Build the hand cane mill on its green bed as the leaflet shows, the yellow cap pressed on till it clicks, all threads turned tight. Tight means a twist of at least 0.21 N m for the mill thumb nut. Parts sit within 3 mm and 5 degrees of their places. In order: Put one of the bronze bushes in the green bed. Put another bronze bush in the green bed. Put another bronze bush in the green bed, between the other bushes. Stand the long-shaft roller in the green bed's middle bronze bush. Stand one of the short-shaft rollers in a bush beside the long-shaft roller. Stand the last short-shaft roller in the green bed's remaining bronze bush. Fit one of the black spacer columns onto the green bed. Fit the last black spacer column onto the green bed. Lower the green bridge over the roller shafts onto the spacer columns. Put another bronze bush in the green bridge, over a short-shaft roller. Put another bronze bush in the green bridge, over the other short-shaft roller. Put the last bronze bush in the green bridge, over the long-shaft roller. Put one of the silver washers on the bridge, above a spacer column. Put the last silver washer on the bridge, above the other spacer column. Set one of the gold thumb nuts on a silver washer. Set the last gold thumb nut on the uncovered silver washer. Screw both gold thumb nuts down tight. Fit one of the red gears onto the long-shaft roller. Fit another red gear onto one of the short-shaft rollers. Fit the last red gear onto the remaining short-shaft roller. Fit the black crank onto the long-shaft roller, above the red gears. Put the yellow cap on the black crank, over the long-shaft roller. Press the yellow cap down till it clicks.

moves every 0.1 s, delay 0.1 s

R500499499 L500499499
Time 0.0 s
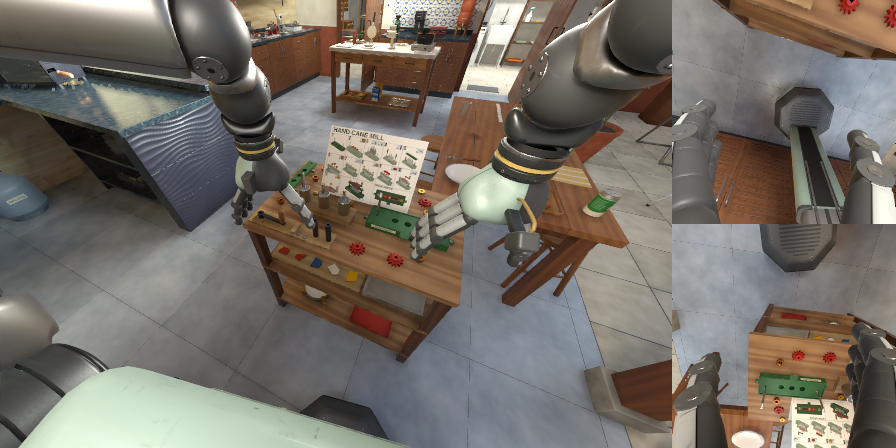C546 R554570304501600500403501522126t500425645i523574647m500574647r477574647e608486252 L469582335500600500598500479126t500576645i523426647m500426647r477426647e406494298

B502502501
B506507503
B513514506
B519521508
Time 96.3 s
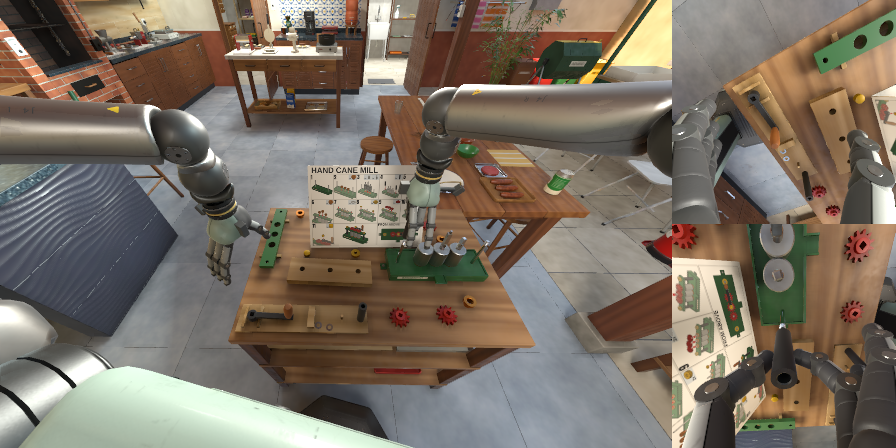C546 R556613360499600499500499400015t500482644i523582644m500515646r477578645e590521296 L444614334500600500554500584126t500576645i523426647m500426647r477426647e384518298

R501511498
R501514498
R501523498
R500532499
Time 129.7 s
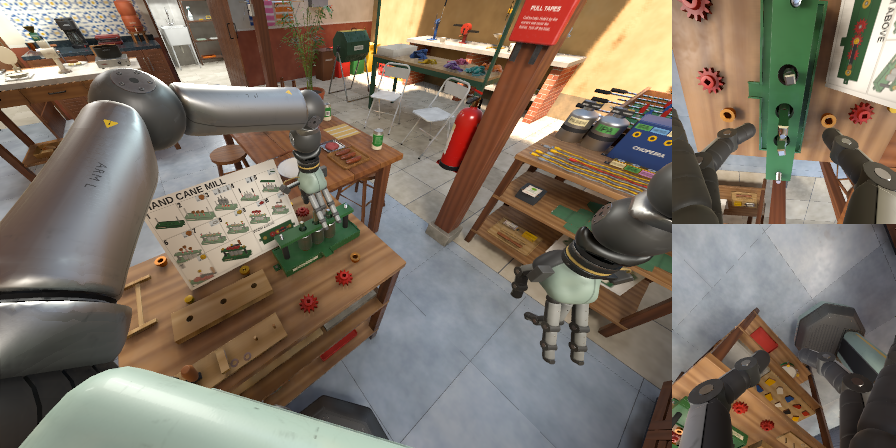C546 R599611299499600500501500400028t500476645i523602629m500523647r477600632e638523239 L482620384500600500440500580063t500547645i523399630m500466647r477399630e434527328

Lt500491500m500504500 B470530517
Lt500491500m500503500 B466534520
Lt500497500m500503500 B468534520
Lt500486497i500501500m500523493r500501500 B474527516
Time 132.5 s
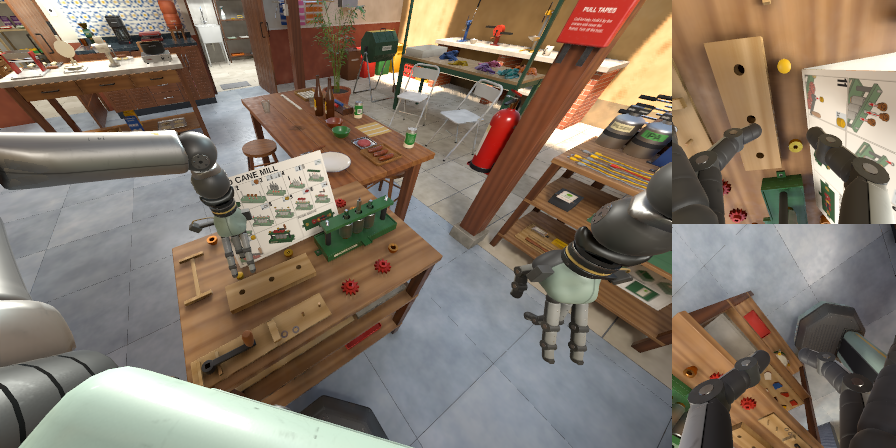C546 R600610300500600500501500400028t500476645i523602629m500523647r477600632e640523240 L429633354500600501470499595045t500532645i523397629m500469647r477397629e384534305

L447511492500508500500
L446510499500508501500
L447510506500508501500
L451510516500508501500e497512498
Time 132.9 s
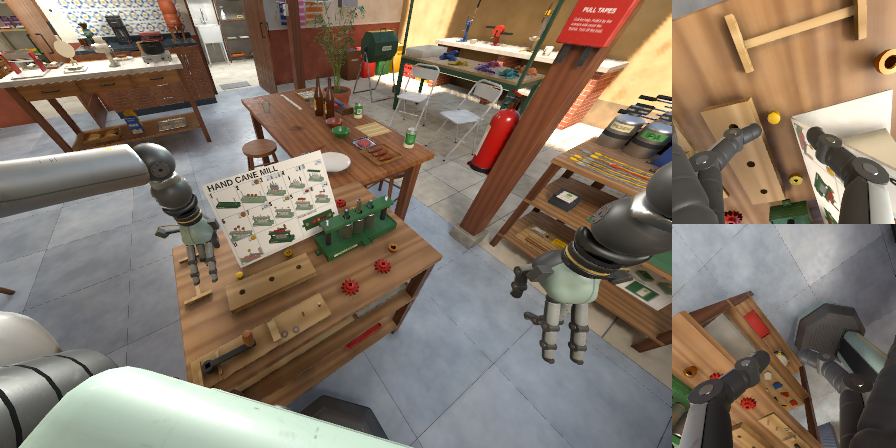C546 R600610300500600500501501400028t500476645i523602629m500523647r477600632e641523241 L403639353500600500484500599045t500532645i523397629m500469647r477397629e372542291

L455511524500508501500
L461511532501508500500
L467510540501508500500e521502530
L474510544501508501500e530508539
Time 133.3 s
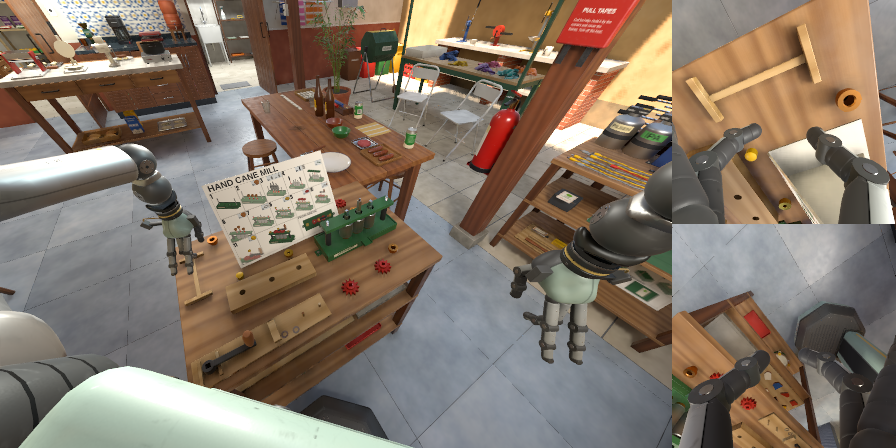C546 R600611300500600500501500400028t500476645i523602629m500523647r477600632e641523241 L384644366501600500496500600045t500532645i523397629m500469647r477397629e376544298

L481511545501508501500e537512543
L488513536501507500500e535516537
L493514523501504500500e528517526
L497509510e516513513
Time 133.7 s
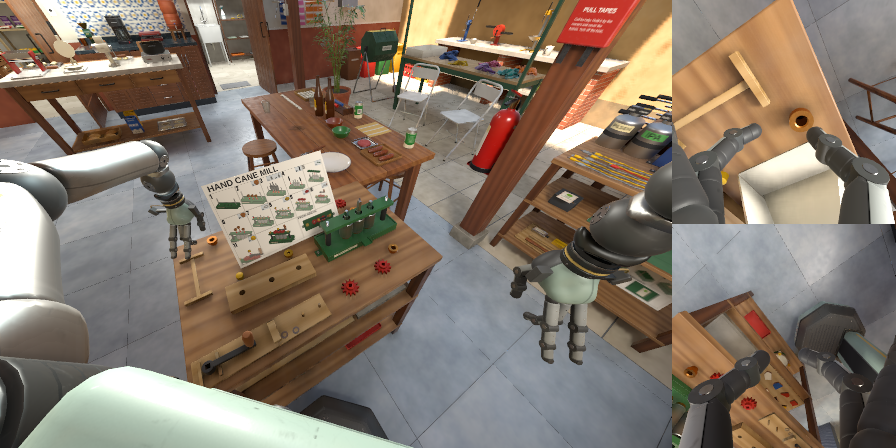C546 R600611300500600500501500400028t500476645i523602629m500523647r477600632e640523240 L377650382501600500506500600045t500532645i523397629m500469647r477397629e390551313

L500501502e505504506
hold
hold
hold
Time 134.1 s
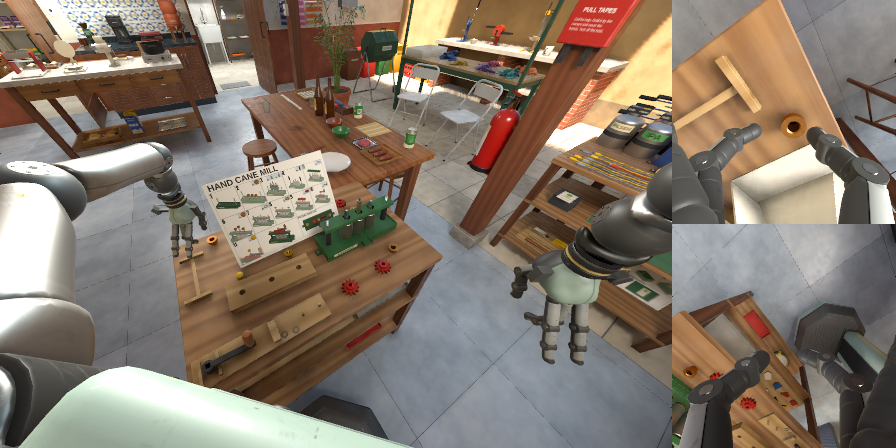C546 R600610300500600501501501400028t500476645i523602629m500523647r477600632e641523240 L377651383500600500506500600045t500532645i523397629m500469647r477397629e391552314

hold
L501500499
hold
hold
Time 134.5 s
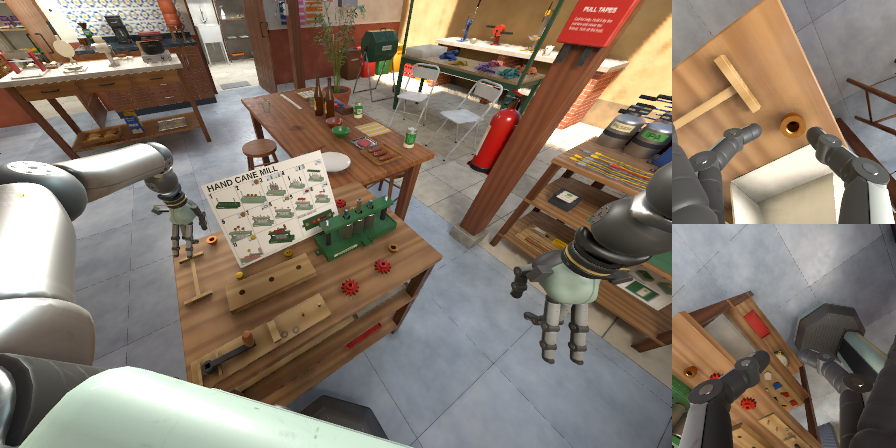C546 R600611300500600500501500400028t500476645i523602629m500523647r477600632e640523240 L377651383500600500506500600045t500532645i523397629m500469647r477397629e391552314

hold
L509511503
L515524507
L513526506499500501500
L507520502
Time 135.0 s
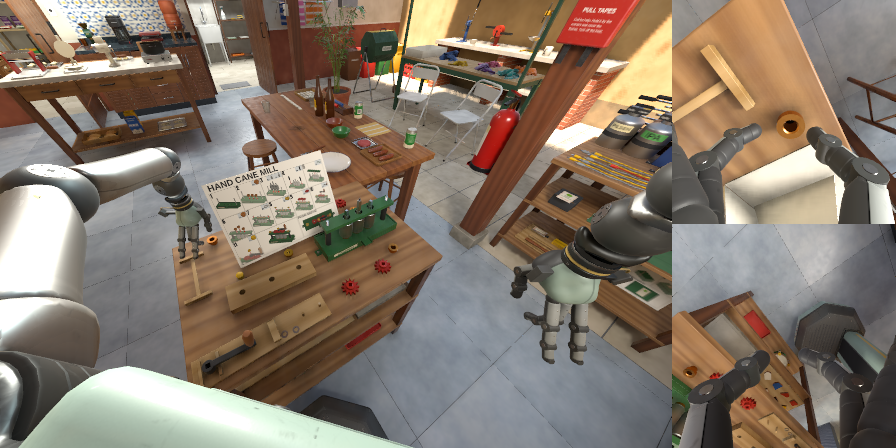C546 R600610300500600500501500400028t500476645i523602629m500523647r477600632e640523241 L381658385500600500506500600045t500532645i523397629m500469647r477397629e396557318

L502510499
L500502498
hold
Lt500498500m500502500
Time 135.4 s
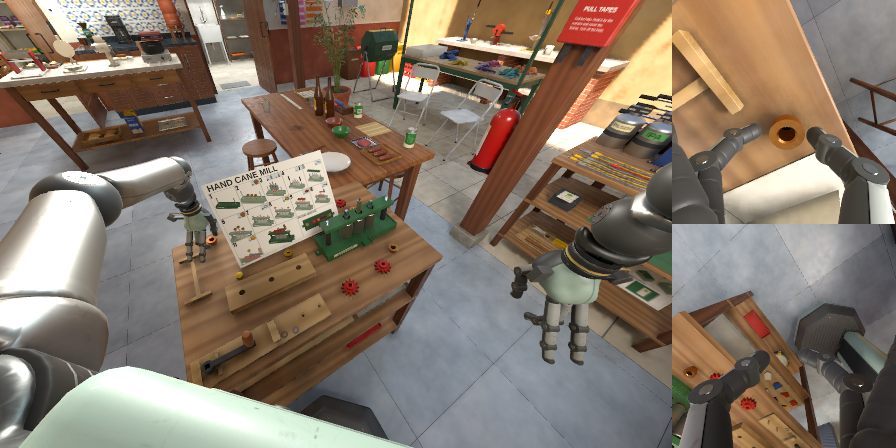C546 R600610300500600500501500400028t500476645i523602629m500523647r477600632e640523240 L382662386499600500506500600045t500532645i523397629m500469647r477397629e398559318

Lt500495500m500505500
Lt500491500m500508500
hold
Lt500496499i500502502m500506499r500502501
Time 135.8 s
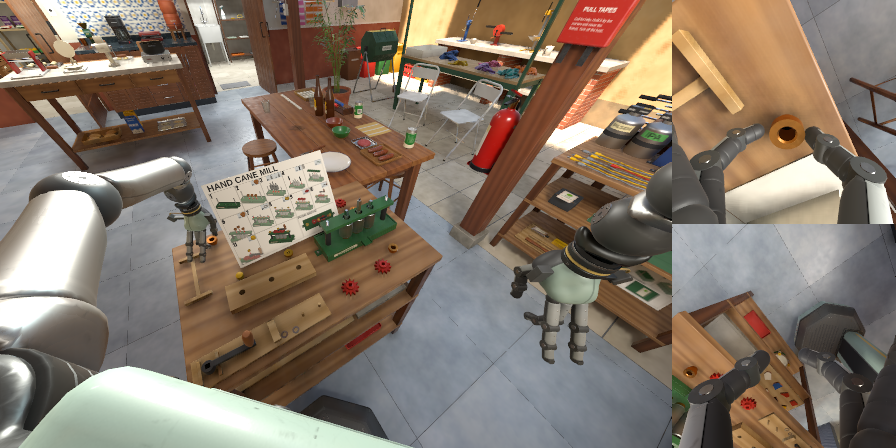C546 R600611300500600500501500400028t500476645i523602629m500523647r477600632e640523240 L382662386499600500506500600035t500527645i523397629m500475647r477397629e398559318

Lt500493498i500505505m500512496r500505505
Lt500488495i500506505m500521492r500506505
Lt500487495i500506505r500506505
Lt500484495i500506505m500523492r500508507
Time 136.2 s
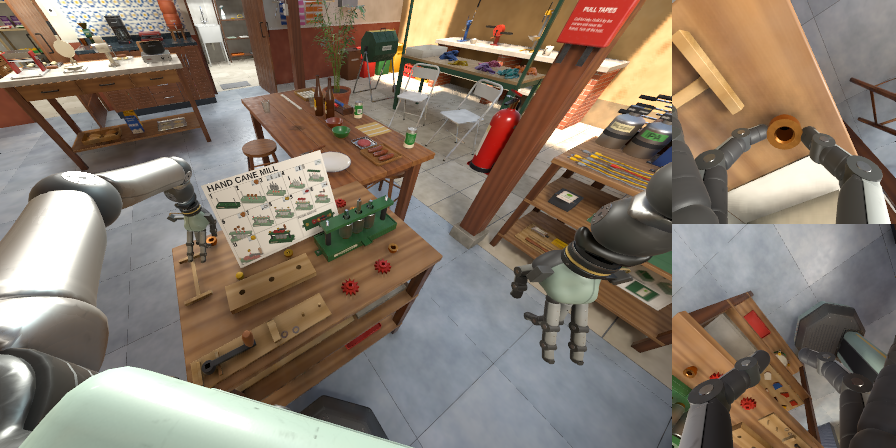C546 R600610300500600500501500400028t500476645i523602629m500523647r477600632e640523240 L382662386499600500506500600030t500525644i523402633m500478646r477402634e398559318

Li500506505r500505504
Li500507505r500503502
Lm500523491
hold
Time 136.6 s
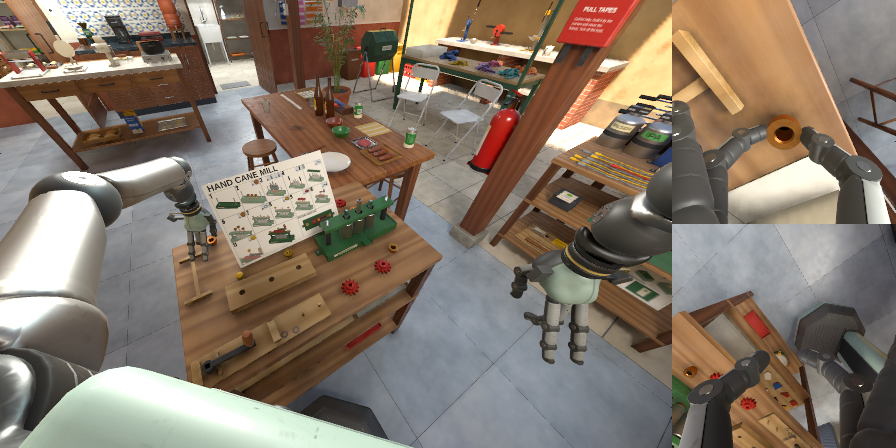C546 R600610300500600500501500400028t500476645i523602629m500523647r477600632e640523240 L382662386499600500506500600029t500524644i523409639m500478646r477410639e398559318

Li500503502r500502501
hold
Li500503502r500503502
L500497498i500501501r500504502
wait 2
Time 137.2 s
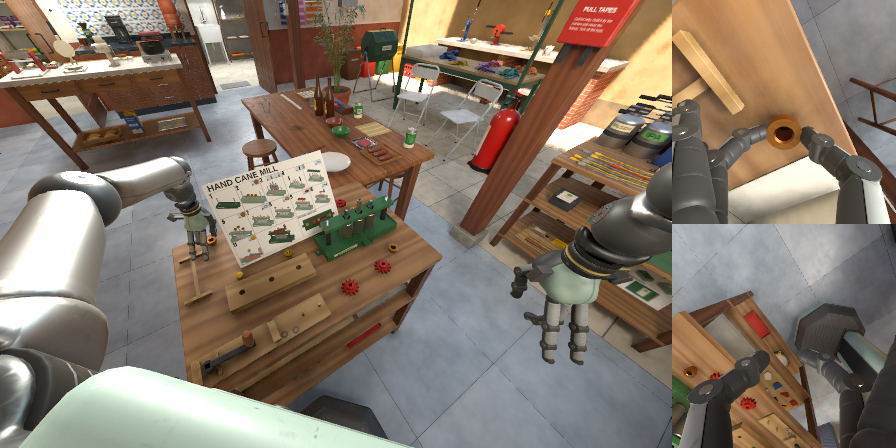C546 R600610300500600500501500400028t500476645i523602629m500523647r477600632e640523240 L382662386499600500506500600029t500524644i523413641m500478646r477416642e397558318

Li500498499r500503501
hold
L498492497r500504502
L493480494r500504502
L492470487501499500500
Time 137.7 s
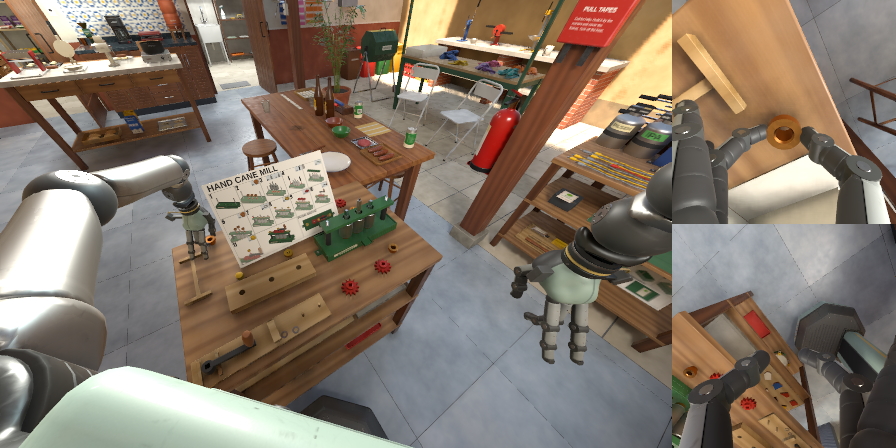C546 R600611300500600500501500400028t500476645i523602629m500523647r477600632e640523240 L380658385499600500506500600029t500524644i523412641m500478646r477420644e395556317

L495466476500498500500
L504468467500497500500
L515471462500496500500
L524472461500495500500
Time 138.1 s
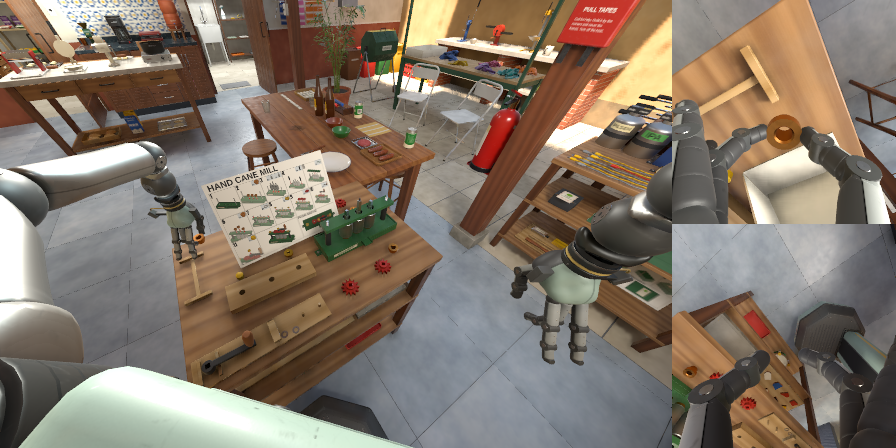C546 R600610300500600500501500400028t500476645i523602629m500523647r477600632e641523240 L381647374499600500502500600029t500524644i523412641m500478646r477422645e384549307

L530473463500495500500
L534474467499495500500
L537474471499495500500
L542477476499495499500e499493497
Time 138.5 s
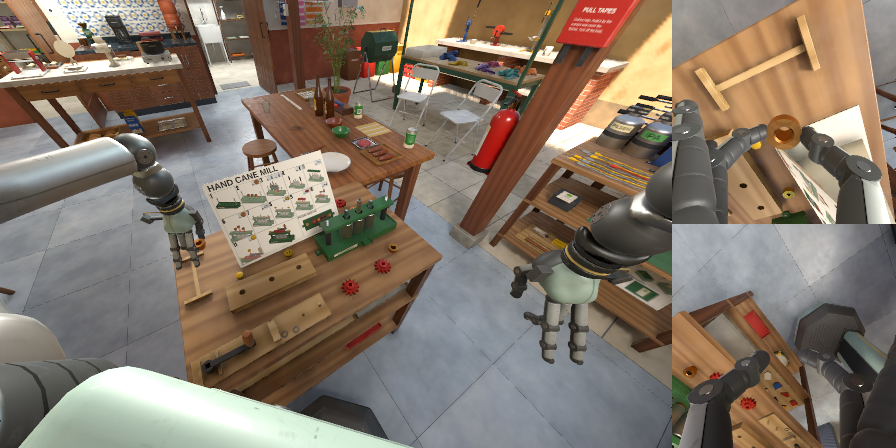C546 R600610300500600500501500400028t500476645i523602629m500523647r477600632e641523241 L396634358499600501493499600029t500524644i523412641m500478646r477422645e372546292

L546484482499495499500e506487507
L551488488499494500500e512486516
L553490493499494500500e517485522
L553491497499495499500e523480526
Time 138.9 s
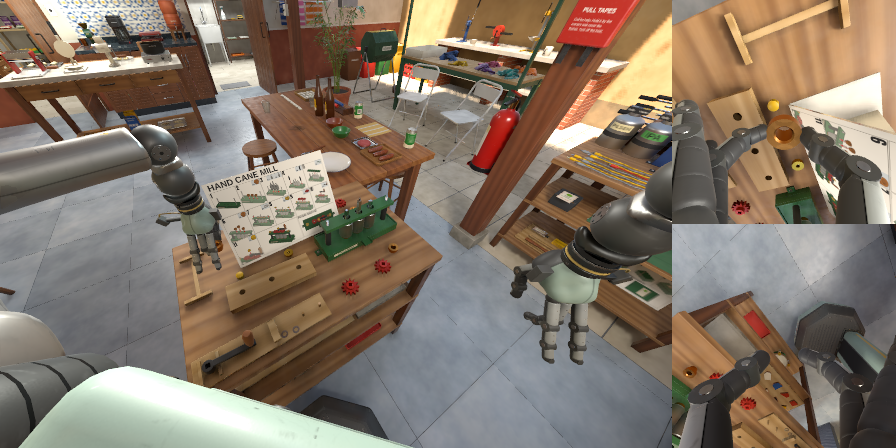C546 R600610300500600500501500400028t500476645i523602629m500523647r477600632e640523241 L417629353499600501485499599029t500524644i523412641m500478646r477422645e375541297

L553491502499494499500e527481529
L551491506499494499500e532480530
L551491509500495499500e535480529
L551491512500494500500e538484529
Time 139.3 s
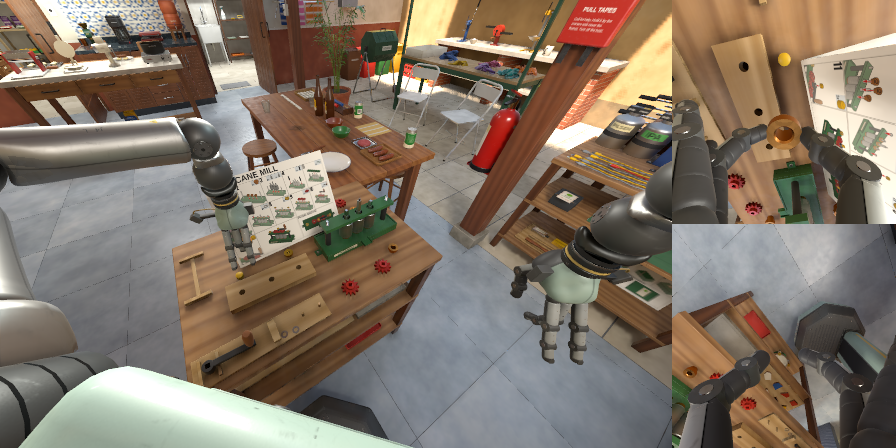C546 R600610300500600500501500400028t500476645i523602629m500523647r477600632e640523241 L440625356500600500476500597029t500524644i523412641m500478646r477422645e388532309

L550492513500494500500
L549491516500495500500
L548491518500495499500
L546491519500494499500e548487520
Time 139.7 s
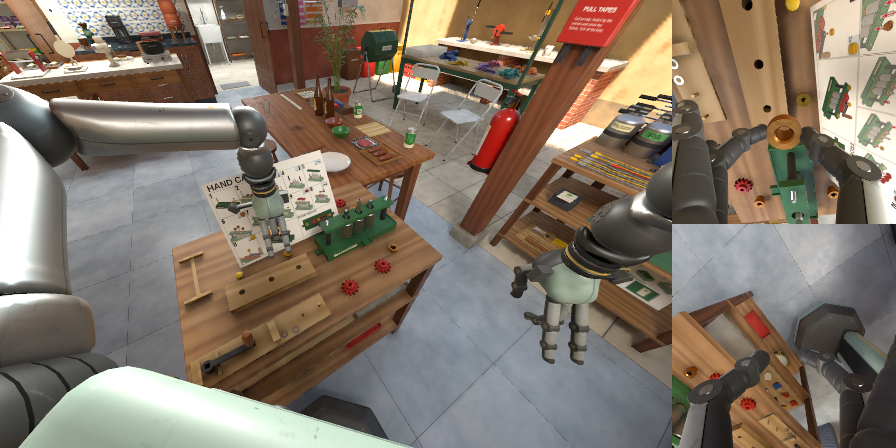C546 R600610300500600500501500400028t500476645i523602629m500523647r477600632e640523240 L461622364499600500468500595029t500524644i523412641m500478646r477422645e406528320

L546491520500494499500e551486517
L546490521500495500500e551493515
L545492522500495500500e552501514
L545492524500494500500e555503511
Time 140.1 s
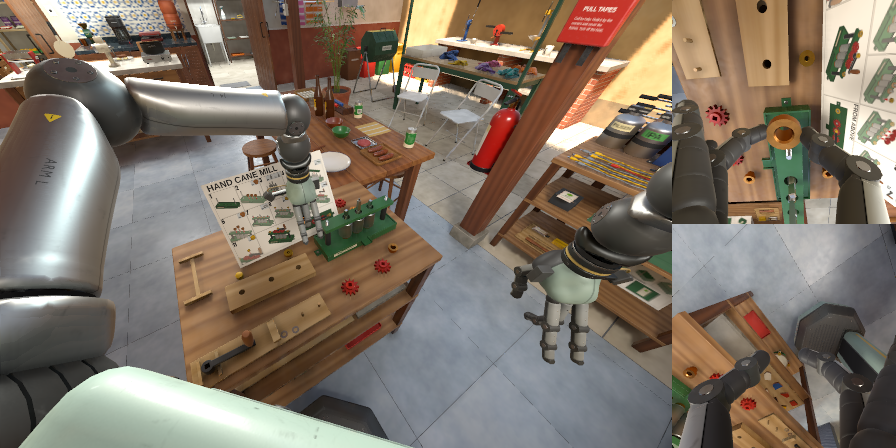C546 R600610300500600500501500400028t500476645i523602629m500523647r477600632e640523240 L482618374499600499460500592029t500524644i523412641m500478646r477422645e429524327

L544492524500494500500e556504507
L544492525501494499500
L543492526501494500500
L536495522500495500500
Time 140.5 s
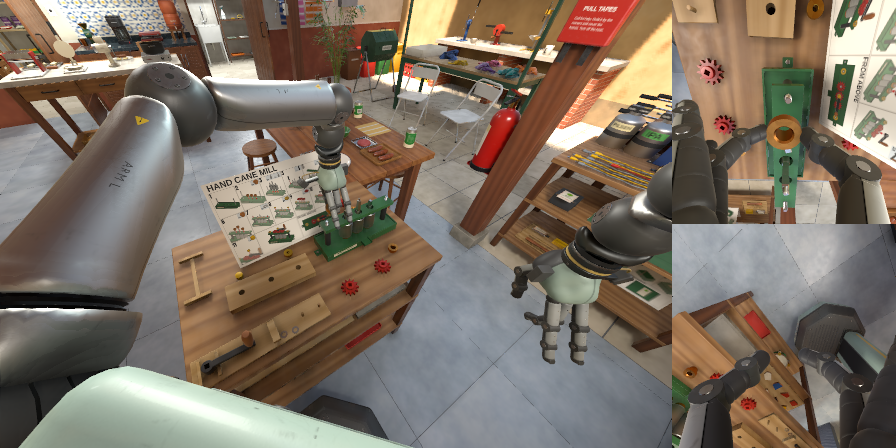C546 R600610300500600500501500400028t500476645i523602629m500523647r477600632e640523240 L501615385499600499451500587029t500524644i523412641m500478646r477422645e455527329

L527501516499496500500
L516502510e545516492
L505500504
hold
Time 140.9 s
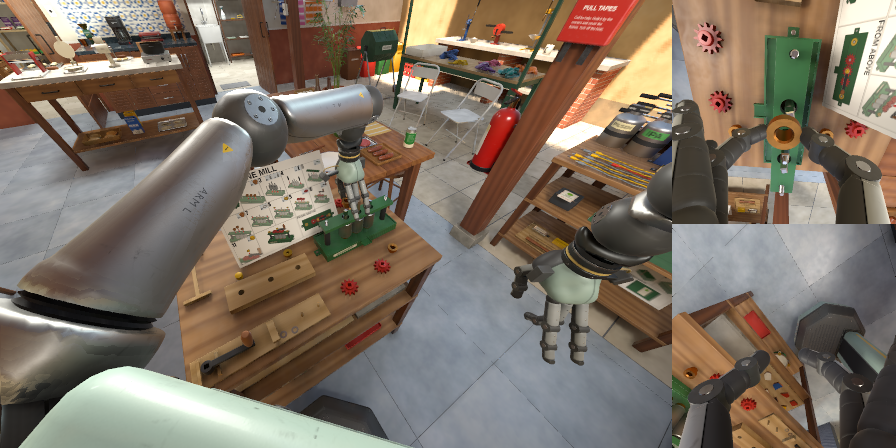C546 R599611300500600500501500400028t500476645i523602629m500523647r477600632e639523240 L510615391499600498449501586029t500524644i523412641m500478646r477422645e472532326

L496499498
hold
hold
hold
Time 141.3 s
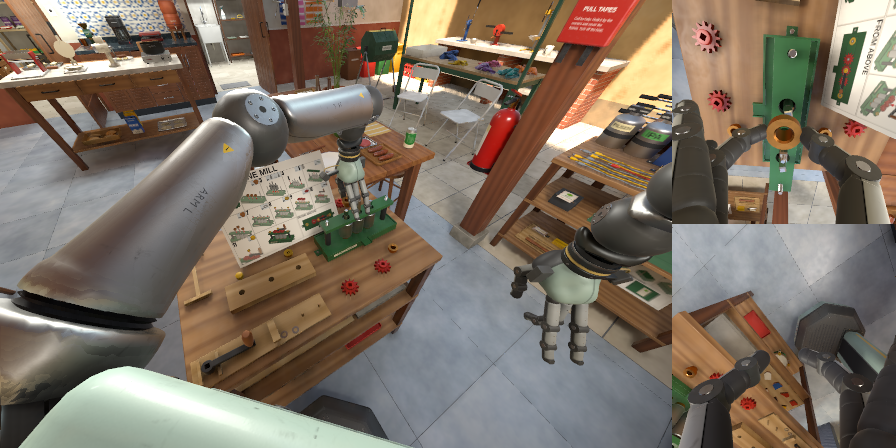C546 R599611300500600500501500400028t500476645i523602629m500523647r477600632e640523240 L510615391499600499448501586029t500524644i523412641m500478646r477422645e472532326

hold
L496500497
hold
hold
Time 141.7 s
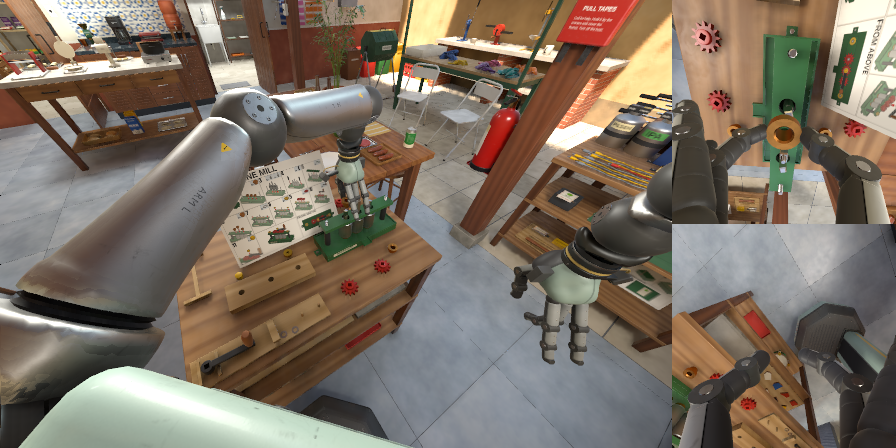C546 R599611300500600500501500400028t500476645i523602629m500523647r477600632e640523240 L509616390499600499448501586029t500524644i523412641m500478646r477422645e471532327

hold
hold
L498511500
L498522503
L498526502
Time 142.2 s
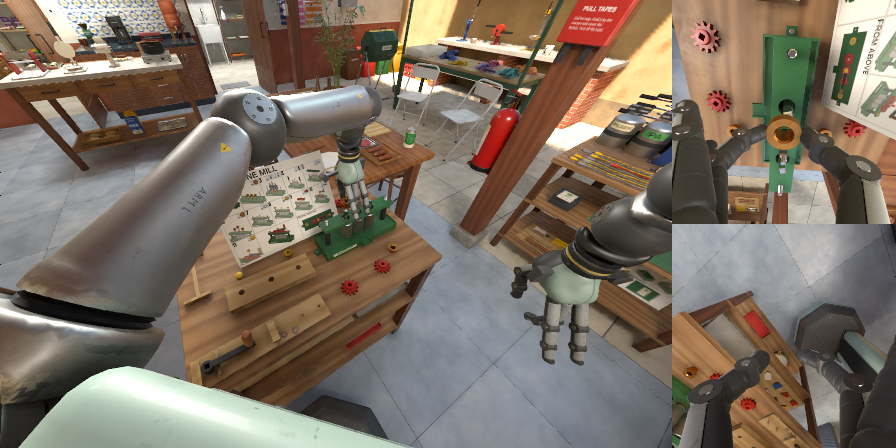C546 R599611300500600501501501400028t500476645i523602629m500523647r477600632e640523240 L509619391499600499448501586029t500524644i523412641m500478646r477422645e472536327

L498524500
L498518498
L498512498501500499500
L498510497
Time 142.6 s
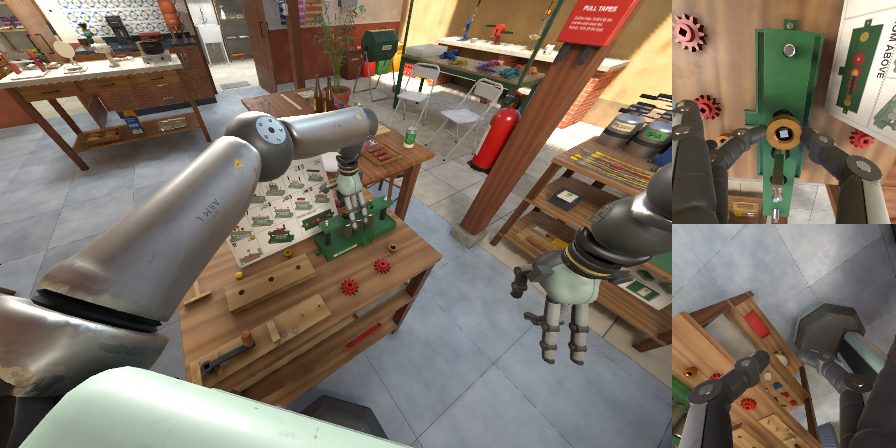C546 R599611300500600500501500400028t500476645i523602629m500523647r477600632e640523240 L509629392499600499449501586029t500524644i523412641m500478646r477422645e472541328

L498510497
L498506498
hold
hold
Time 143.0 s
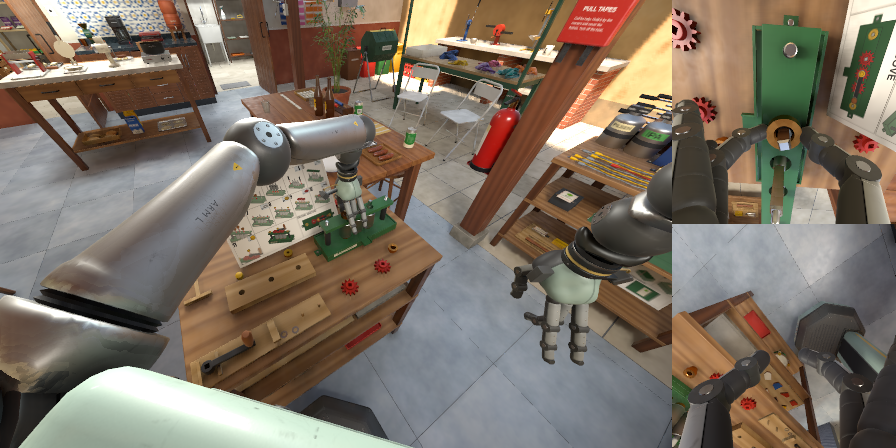C546 R599611300500600500501500400028t500476645i523602629m500523647r477600632e640523240 L509632392500600499449501586029t500524644i523412641m500478646r477422645e471542328

hold
Lt500493498i500499500m500513496
Lt500499500m500501500
Lt500501500m500499500
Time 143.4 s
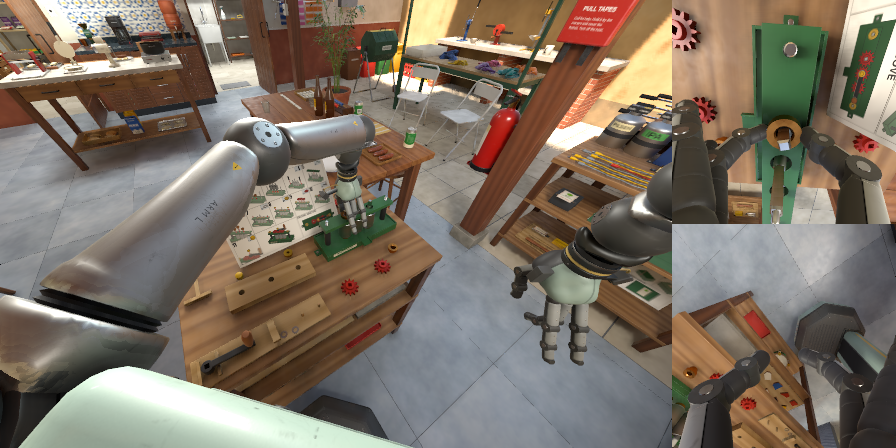C546 R599611300500600500501500400028t500476645i523602629m500523647r477600632e640523240 L509632392500600499449501586030t500525645i523413641m500477646r477422645e471542328

hold
Lt500501500m500499500
hold
Lt500505500m500495500r500498499
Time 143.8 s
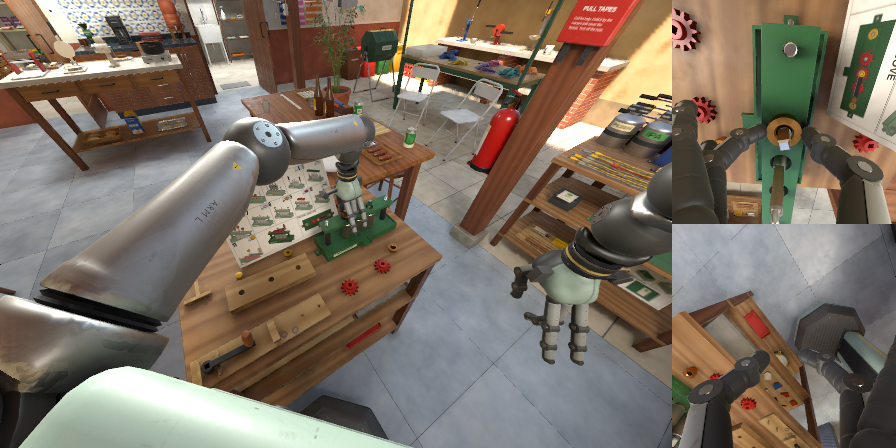C546 R599611300500600500501500400028t500476645i523602629m500523647r477600632e640523240 L509632392500600499449501586034t500527645i523412640m500475646r477422645e471542328

Lt500507500i500493495m500493500r500487493
Lt500506500i500489492r500482489
Lt500503500i500489492m500497500r500482488
Li500492493r500488491
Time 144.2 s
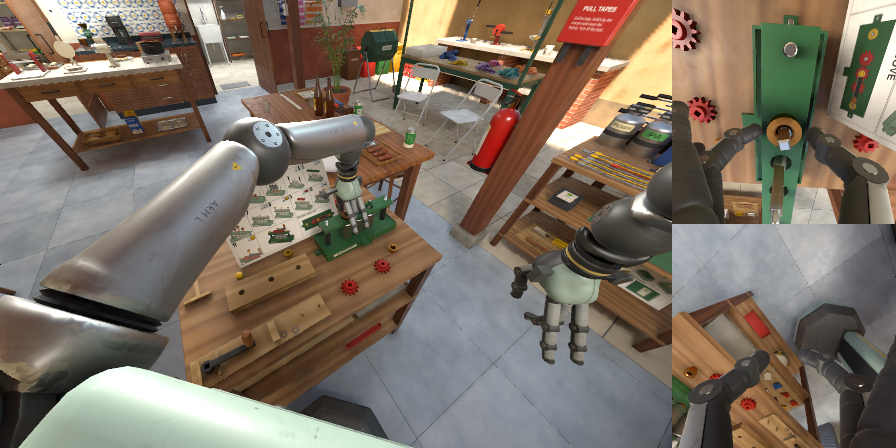C546 R599611300500600500501500400028t500476645i523602629m500523647r477600632e640523240 L509632392500600499449501586046t500532645i523403634m500469647r477406636e471542328

Lr500492494
Li500497497
Li500498498r500498498
hold
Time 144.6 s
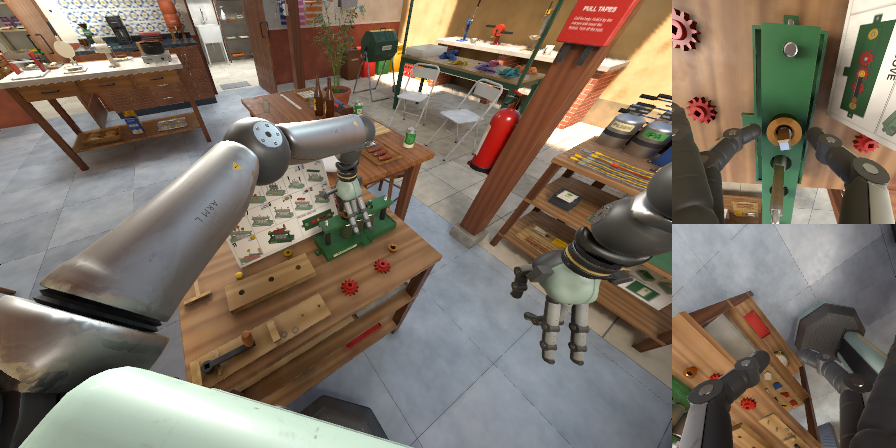C546 R599611300500600500501500400028t500476645i523602629m500523647r477600632e640523240 L509632392500600499449501586046t500532645i523402633m500469647r477398630e471542328

Lr500499499
Li500495495r500496496
R493505500500501500500t500496500m500503500 L498491498r500496496
R483516502500502500500t500493500m500507500 L498475498
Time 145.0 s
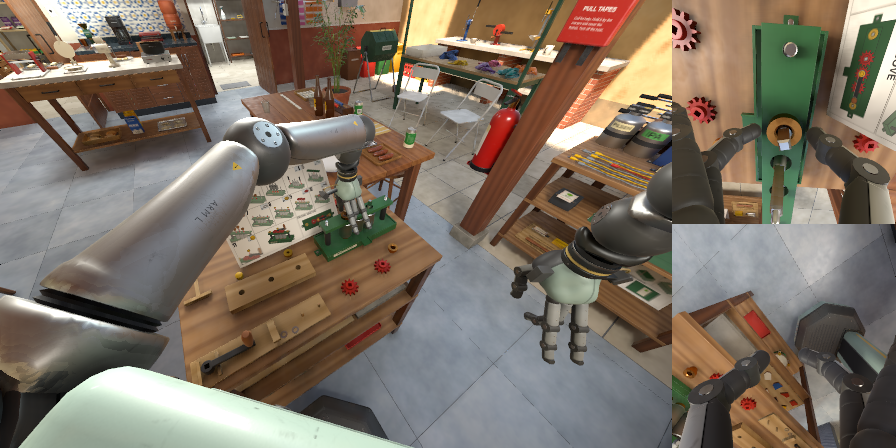C546 R598612300500600500501500400029t500476645i523602629m500523647r477600632e639523241 L509631392500600499449500586046t500532645i523403634m500469647r477400631e471541328

R475527504500503500500t500492500m500508500 L490468492r500498498
R469533506500503500500 L477471480501500500500
R466535507500504500500t500496500 L466478472501501500500
R464536507500504500500e483509542 L460485467
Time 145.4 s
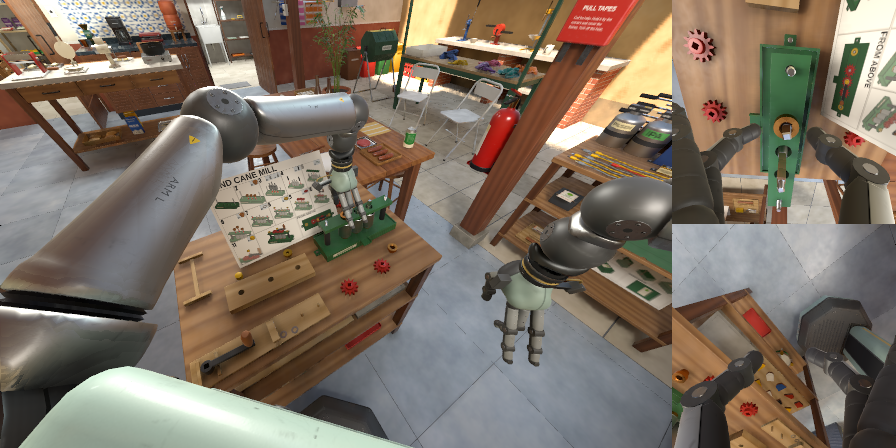C546 R586625303500600500496500400044t500469645i523602629m500531647r477600632e635526255 L501619385500600501449499586046t500532645i523402633m500469647r477401632e453530330

R465538506501504500500e480512542 L459491464500501500500e442480494
R466538506501504500500 L459493462500502500500e447478489
R470534505500504501500e483527535 L460493462e450485487
R475528504500503501500e487529527 L459494462499501500500e451492486
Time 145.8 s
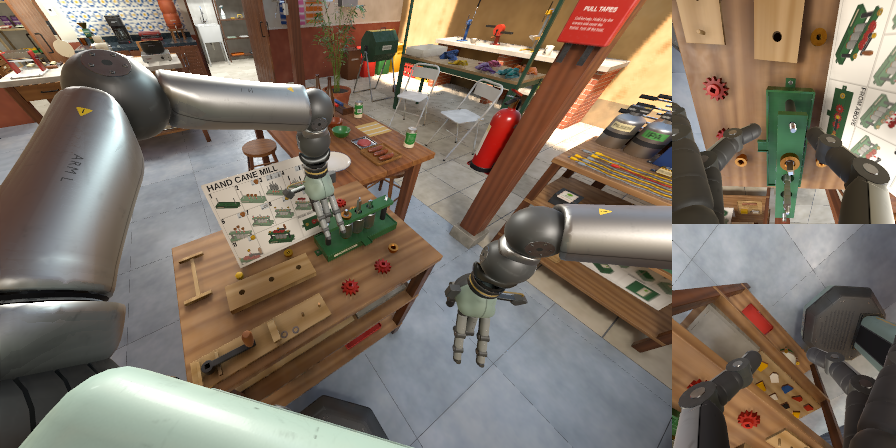C546 R573642306500600500490500401045t500468645i523602629m500531647r477600632e627533273 L484616369500600502450499587046t500532645i523402633m500469647r477401632e427521325

R484518502501502500500 L459495464
R492507501501501500500 L459494465499501500500
L458494464499502501500
L458493463
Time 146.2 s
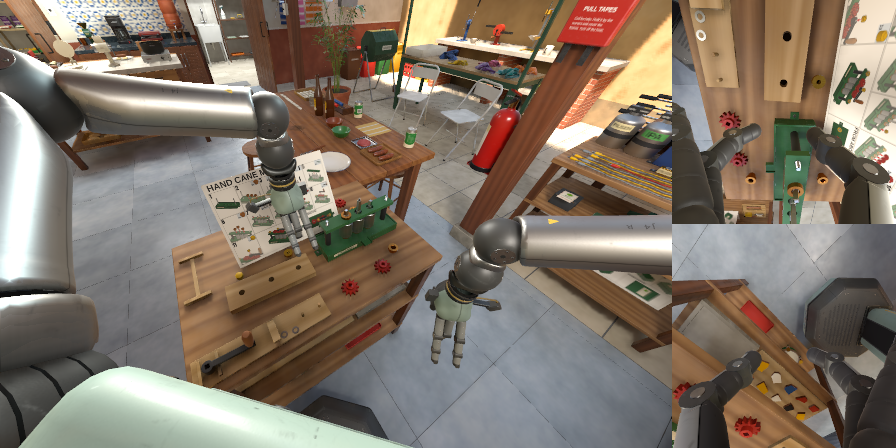C546 R568647307500600500488500401045t500468645i523602629m500531647r477600632e625538277 L466614354500600501452499588046t500532645i523402633m500469647r477401632e406520316

L460494464500501500500e459503473
L459494465500501500500e461501469
L463494468e468499470
L470495473e474501474
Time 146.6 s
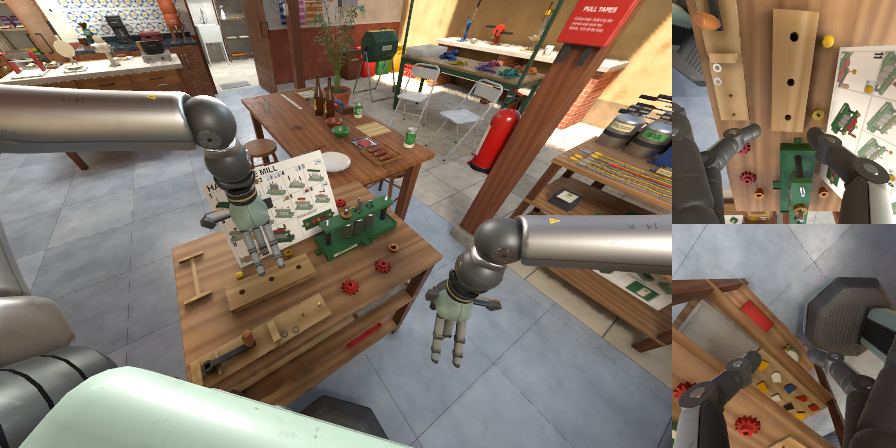C546 R568647307500600500488500401045t500468645i523602629m500531647r477600632e625538278 L449611339500600501453499588046t500532645i523402633m500469647r477401632e387521303

L481497482
L492499492
L499499498500501501500
hold
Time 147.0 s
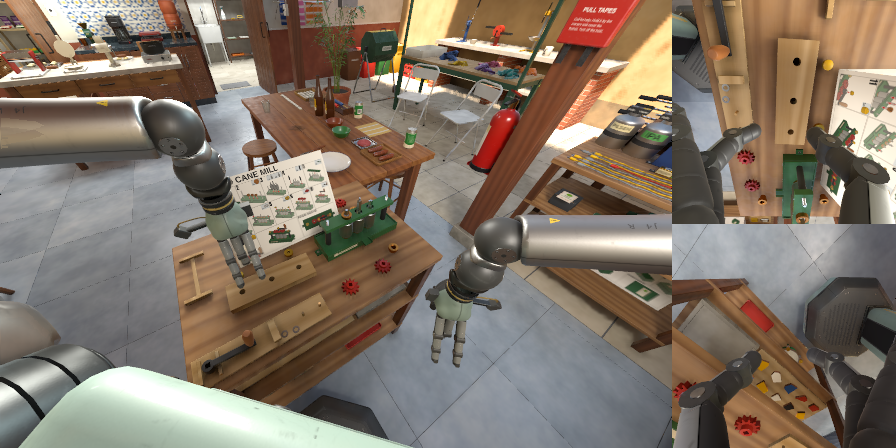C546 R568647307500600500488500401045t500468645i523602629m500531647r477600632e625538278 L444611335500600501454500589046t500532645i523402633m500469647r477401632e382522298

hold
hold
hold
L501499499
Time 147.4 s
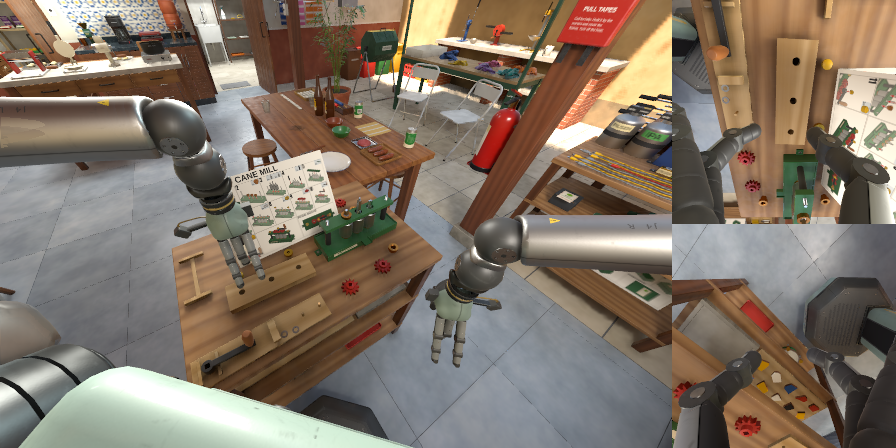C546 R568647307500600500488500401045t500468645i523602629m500531647r477600632e625538278 L444610334500600501454499589046t500532645i523402633m500469647r477401632e382522298

hold
hold
hold
hold
B500499502
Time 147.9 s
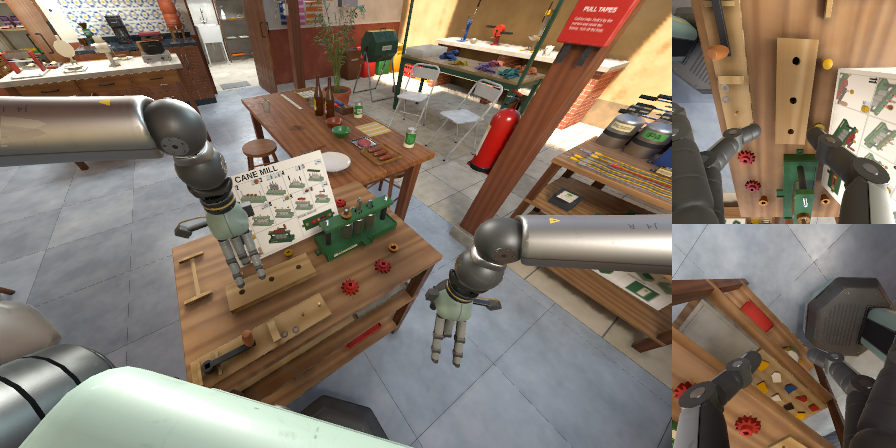C546 R568647307500600500488500401045t500468645i523602629m500531647r477600632e625537278 L444610335500600501454499589046t500532645i523402633m500469647r477401632e383522298

B502494508
B504487518
B506479528
B509471537
